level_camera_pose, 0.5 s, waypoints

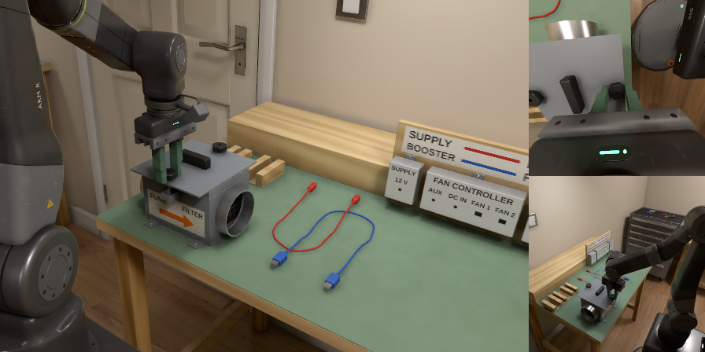R -164 445 845, 0 100 0, -56 0 -83, 29. Base. Camera 588, 2 47 88, 100 -4 0
R459611461500600500444500417029 B500500500

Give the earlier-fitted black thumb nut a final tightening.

R459611461500600500444500417041
